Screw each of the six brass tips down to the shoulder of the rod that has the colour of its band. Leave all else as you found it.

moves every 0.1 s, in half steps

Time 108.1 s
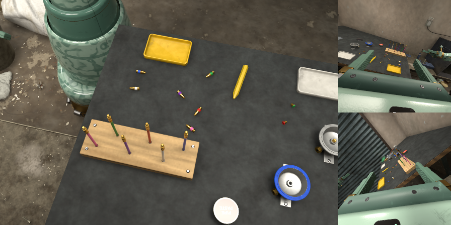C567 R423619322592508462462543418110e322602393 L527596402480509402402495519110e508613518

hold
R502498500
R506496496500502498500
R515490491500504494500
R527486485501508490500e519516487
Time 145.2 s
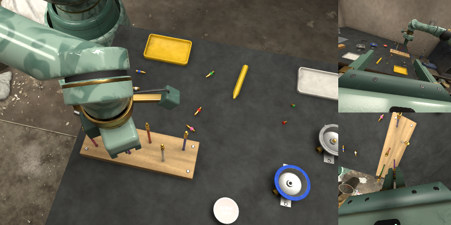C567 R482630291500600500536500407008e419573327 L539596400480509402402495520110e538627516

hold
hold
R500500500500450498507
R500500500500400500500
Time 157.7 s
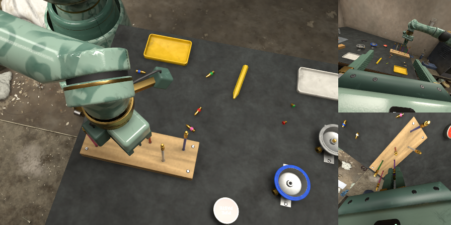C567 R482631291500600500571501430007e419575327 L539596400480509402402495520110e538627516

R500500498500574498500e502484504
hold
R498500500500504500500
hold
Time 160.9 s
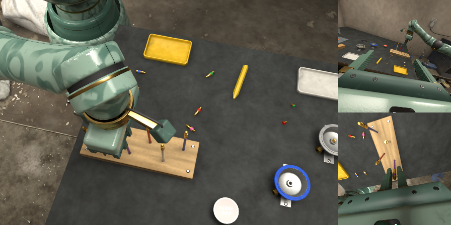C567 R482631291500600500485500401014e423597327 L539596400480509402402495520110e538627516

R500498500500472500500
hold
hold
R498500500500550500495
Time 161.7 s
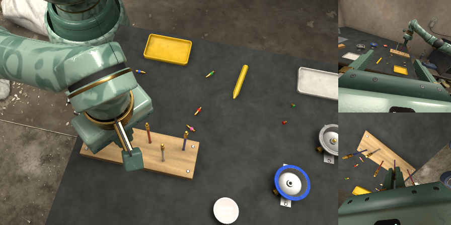C567 R482631291500600500415500447007e421595326 L539596400480509402402495520110e538627516

R498498502502622498500
R498498502502622498500
R498498502500624500500
R498498502500626500500
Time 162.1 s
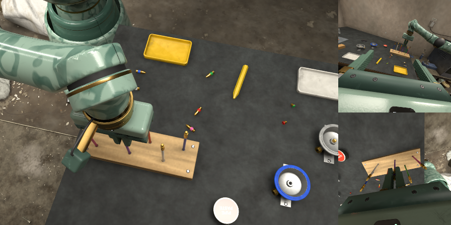C567 R482631291500600500406500533007e420591325 L539596400480509402402495520110e538627516

R498498502500624498500
R498498502502624498500
R500498500502624498500
R500498500500624498500
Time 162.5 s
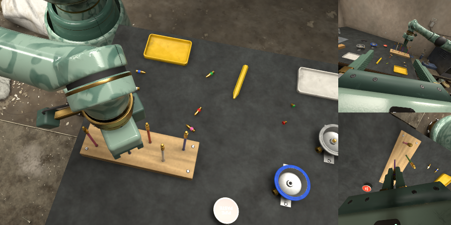C567 R481631291500600500456500590007e419588325 L539596400480509402402495520110e538627516

R500498500500622498500e494476498
R498498500500624498500
R498498500500624500500
R498498500500624500500
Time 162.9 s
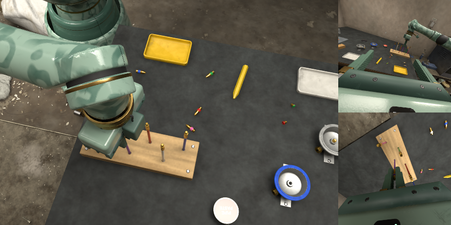C567 R481631291499600500553500585007e418584325 L539596400480509402402495519110e538627516

R500498500500624498500
R500498500500622498500
R500498500500624498500
R498500500500624498500
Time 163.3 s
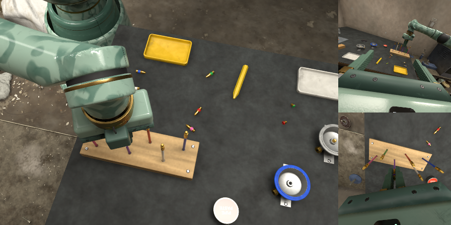C567 R482631291500600500599500512007e418580325 L539596400480509402402495520110e538627516

R498500500500626498500e500474504
R498500500502622498500
R498500500502624498500
R498500500500624498500
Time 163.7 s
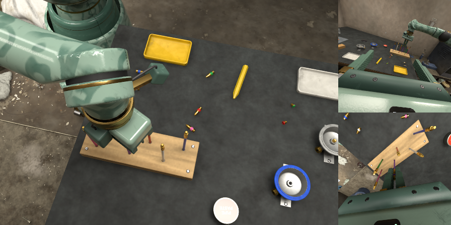C567 R482631291500600500572500431008e418575327 L539596400480509402402495520110e538627516

R498500498500616500500
R498500500500576500500
hold
hold
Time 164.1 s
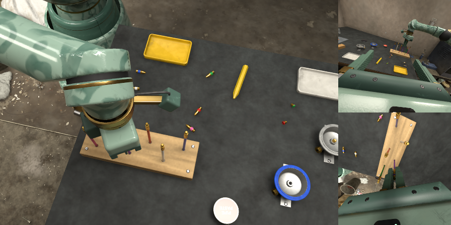C567 R482631291500600500534500406008e419573327 L539596400480509402402495520110e538627516

hold
R498500500500450500507
R498500500500400500500e496512496
R498498500500376500500
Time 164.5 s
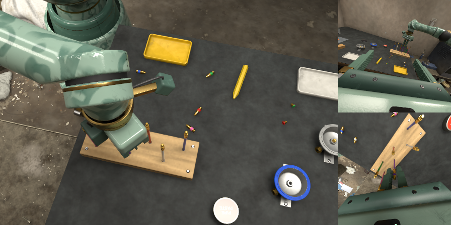C567 R481631291500600500572500430015e418575327 L539596400480509402402495520110e538627516

R500498500498374500500
R500500500498376500500
R498500500498376502500
R498498502500376502500
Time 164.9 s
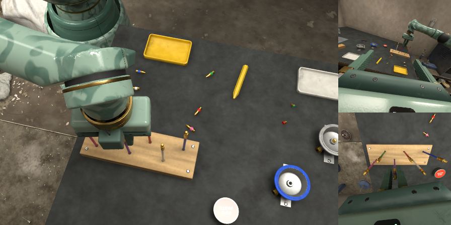C567 R481631291500600500599500513015e418579326 L539596400480509402402495520110e538627516

R500498502500376502500
R500500500500376500500
R500500502498376500500e500514496
R498500502498378502500
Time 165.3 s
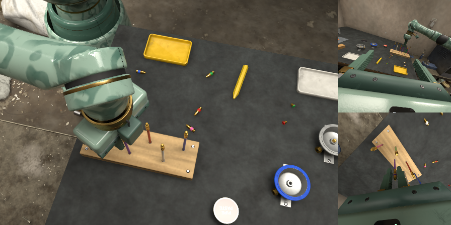C567 R481631291500600500552500586015e418583325 L539596400480509402402495520110e538627516

R500498502498378502500
R500500500500376502500
R500500500500376500500
R500500502498378500500
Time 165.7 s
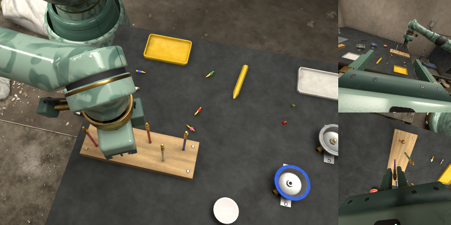C567 R482631291500600500465500594015e418587325 L539596400480509402402495520110e538627516

R498498502498376500500
R498498500498378502500
R500498500498378502500
R500500500498376502500
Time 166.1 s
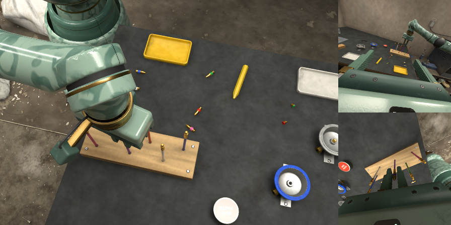C567 R481631291500600500405500532015e419591325 L539596400480509402402495520110e538627516

R500500500500374500500
R500500502500376500500
R500498502498376500500
R498500502498376500500
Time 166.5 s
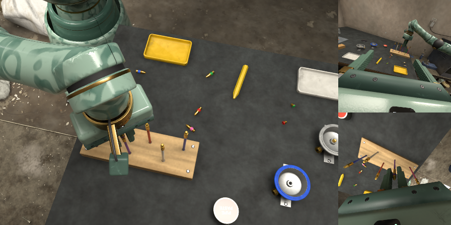C567 R482631291500600500416500445015e421595326 L539596400480509402402495520110e538627516

R498500500498378502500
R500500500498378502500
R500498502500384500500
R500498502500426500500
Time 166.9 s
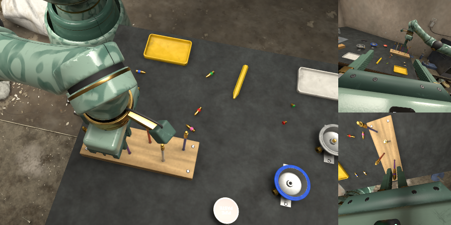C567 R481631291500600501484501401015e423598327 L539596400480509402402495520110e538627516

hold
hold
hold
R500500500500550500495
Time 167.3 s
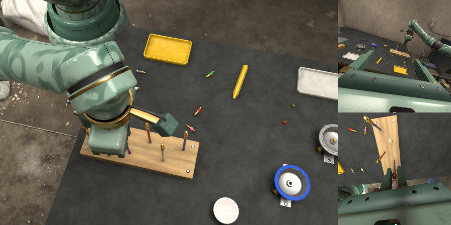C567 R482631291500600500486500401015e423599327 L539596400480509402402495520110e538627516

R500498500502600500500
R498498500502622498497
R498498500500624498500
R498498500500624500500
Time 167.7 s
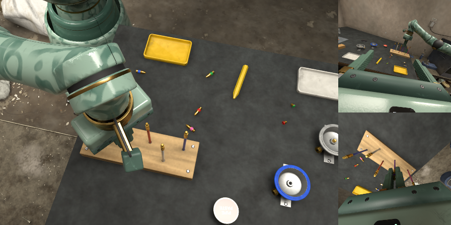C567 R482631291500600500415500447007e421596326 L539596400480509402402495520110e538627516

R498498502500624500500
R498498502500622498500e488476491
R498498502500626498500
R500498502502624498500
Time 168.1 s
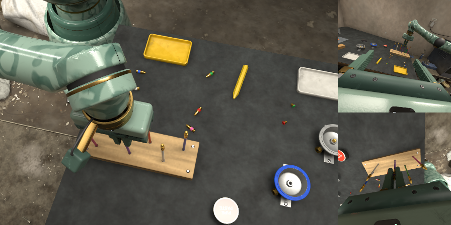C567 R482631291500600499406500533008e419591325 L539596400480509402402495520110e538627516

R500498502502624498500
R500498500500624498500
R500498500500624498500
R500498500500622498500
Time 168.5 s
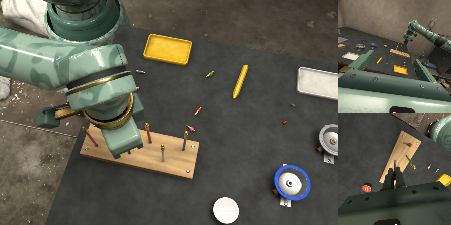C567 R481631291499600500467500594008e419588325 L539596400480509402402495520110e538627516

R500498500500622498500
R500498500500622498500
R500500500500624498500
R500500500500626498500
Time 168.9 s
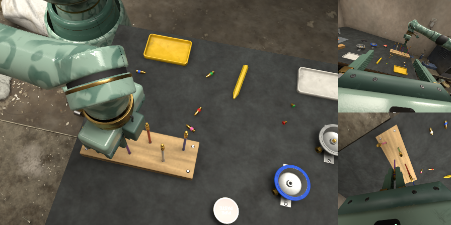C567 R481631291500600500553500585007e418584325 L539596400480509402402495520110e538627516

R500500500500624498500e496472502
R500500498500624498500
R500500498500624500500
R500500498500624500500
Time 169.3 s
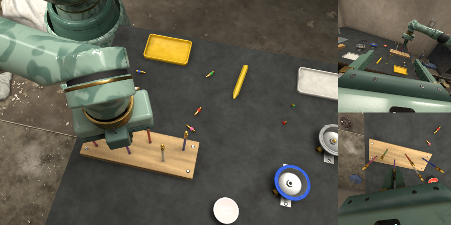C567 R482631291499600500599501512007e418579326 L539596400480509402402495520110e538627516

R500500498500624498500
R500500498500624498500
R498500498500624498500
R498500498500626498500
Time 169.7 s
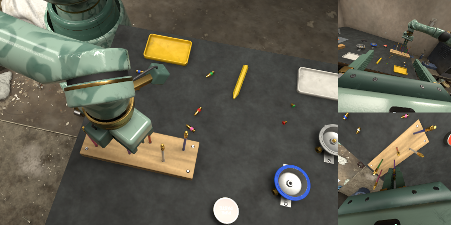C567 R482631291500600500571500430007e419576327 L539596400480509402402495520110e538627516

R498500498500616498500
R498500498500572498500
R498500500500528500500
hold
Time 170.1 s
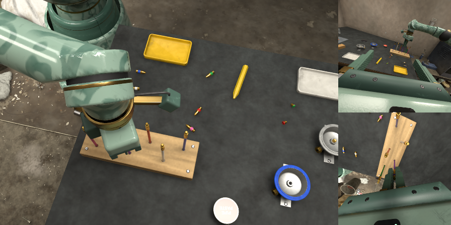C567 R482631291500600500534501406007e419574327 L539596400480509402402495520110e538627516

hold
R498500500500450500507e498502500
R498500500500400500500
R500498500498376500500
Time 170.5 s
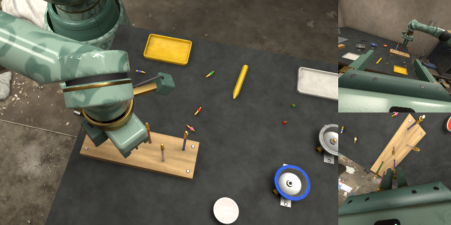C567 R481631291500600501572501430014e419575327 L539596400480509402402495520110e538627516

R500498500498376500500
R500500500500376502500
R498500500500376502500
R500500502498376500500
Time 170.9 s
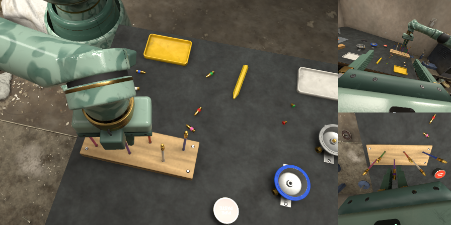C567 R482631291500600500599500513014e418579326 L539596400480509402402495520110e538627516

R498500502498378500500
R500498502498376502500e502514498
R500498500500376502500
R500500500500376502500
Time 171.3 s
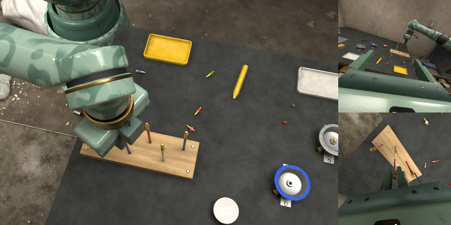C567 R482631291500600500552500585014e418583325 L539596400480509402402495520110e538627516

R498500500500376502500
R500500502498376500500
R500498502498378500500
R498500500498374502500
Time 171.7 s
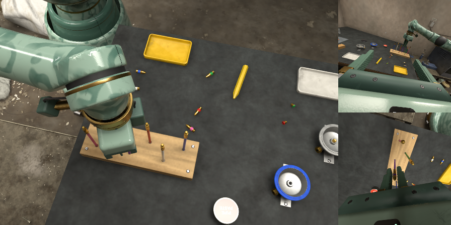C567 R482631291500600500466500594014e418587325 L539596400480509402402495520110e538627516

R500498500498374502500
R500500502500376502500
R500498502500378500500e500512502
R498500500500376500500
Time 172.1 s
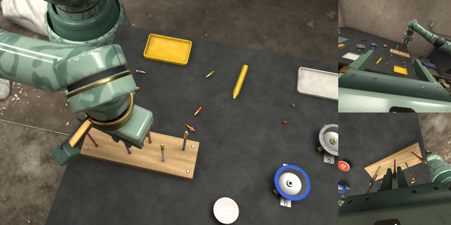C567 R482631291500600500405500532014e419591325 L539596400480509402402495520110e538627516

R498500500498378500500
R500500500498376500500
R500498502498376500500
R500498502498376502500
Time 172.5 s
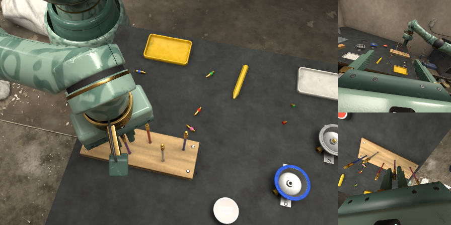C567 R482631291501600501411501455014e421594326 L539596400480509402402495520110e538627516

R498498500498378502500
R498500500500376502500
R500500502500384500500
R500500502500426500500
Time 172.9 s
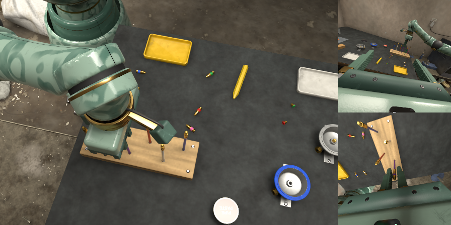C567 R482631291500600501485501401014e423598327 L539596400480509402402495520110e538627516

R498500500498472500500
hold
hold
R500496502502552500495
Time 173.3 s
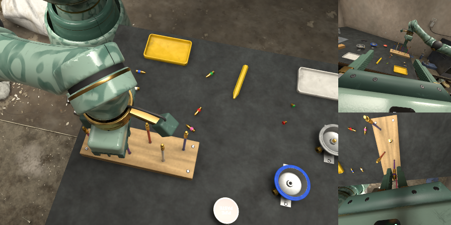C567 R481631291500600500487500401014e423598327 L539596400480509402402495520110e538627516

R500496502502600498500
R500496500500622498497
R500498500500624500500
R500498500502624500497
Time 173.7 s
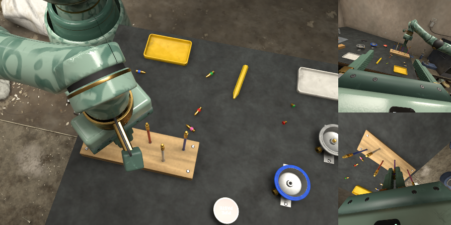C567 R482631291500600500415500447008e421595326 L539596400480509402402495520110e538627516

R500498500502626498500
R500498500500624498500
R500500500500624498500
R500500500500624498500
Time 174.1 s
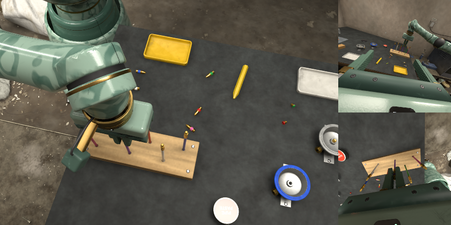C567 R482631291500600499405500532008e420592325 L539596400480509402402495520110e538627516

R500500500502624498500
R500500500502624498500
R500500500500624498500
R500500500500622498500e490476499
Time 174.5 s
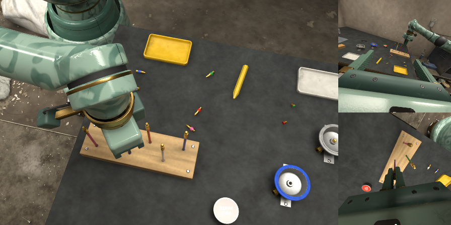C567 R481631291499600500455500590008e419588325 L539596400480509402402495520110e538627516

R500500500500626498500
R500500500500626498500
R500500500500622498500
R500500500500622498500
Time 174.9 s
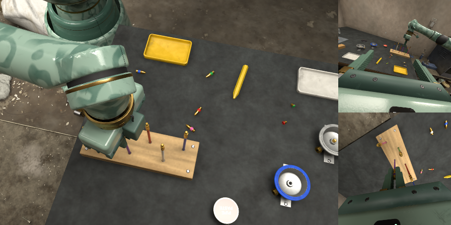C567 R482631291500600500552500585007e418584325 L539596400480509402402495520110e538627516

R500500500500624498500
R500500500500624498500
R500500500500624500500
R500500500500624500500
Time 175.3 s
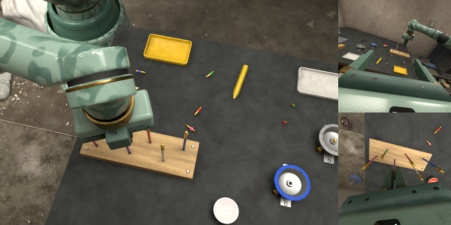C567 R482631291499600500597501524007e418580326 L539596400480509402402495520110e538627516

R500500500500624498500e500476504
R500500500500622498500
R500500500500624498500
R500500500500622498500
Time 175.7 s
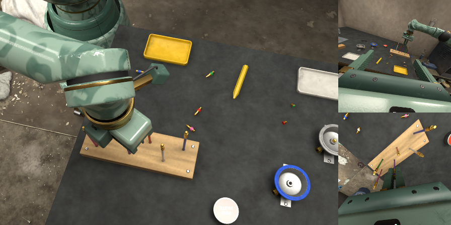C567 R482631291500600500571501430007e419576327 L539596400480509402402495520110e538627516

R500500500500616498500
R500500500500574500500
R500500500500530500500
hold
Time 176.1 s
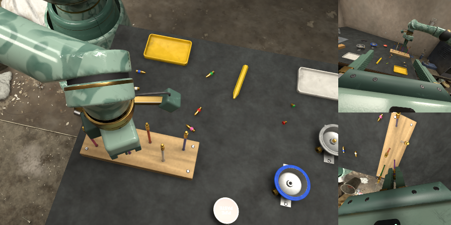C567 R482631291499600501534501406007e419574327 L539596400480509402402495520110e538627516

hold
R500500500500450500507
R500500500500400500500e496510498
R498500500498378500500
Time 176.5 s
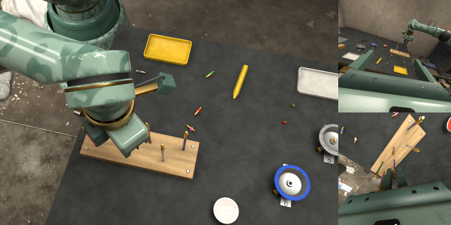C567 R482631291500600500572501430014e419575327 L539596400480509402402495520110e538627516

R498498500498376500500
R498500500500374500500
R500500500500376502500
R500500500498378502500
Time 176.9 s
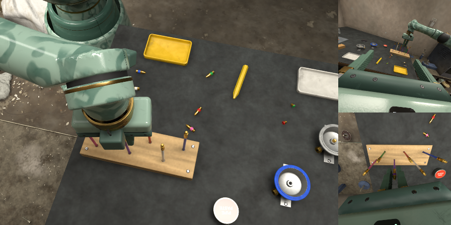C567 R482631291499600500599501513014e418579326 L539596400480509402402495520110e538627516

R500498502498376502500
R498498500500376502500
R498500500500376502500
R500500502500374500500e498514498
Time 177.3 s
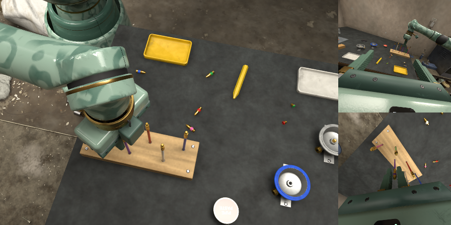C567 R482631291499600500552500585014e418584325 L539596400480509402402495520110e538627516

R500498502498376500500
R500498502498376500500
R500500500498378502500
R500500500498378502500
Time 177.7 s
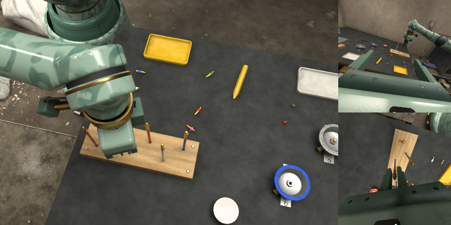C567 R482631291500600500466501594014e418587325 L539596400480509402402495520110e538627516

R500500502500378502500
R498500502500374500500
R500498500498376500500
R498498500498378500500
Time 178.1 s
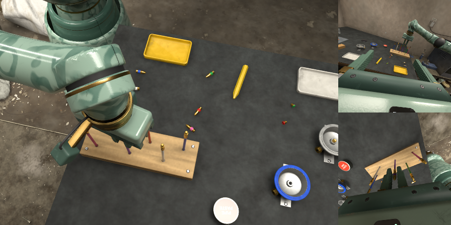C567 R482631291501600500405501532014e419591325 L539596400480509402402495520110e538627516

R500498500498378502500
R500500502498376502500
R500500502498376500500
R498500502500376500500
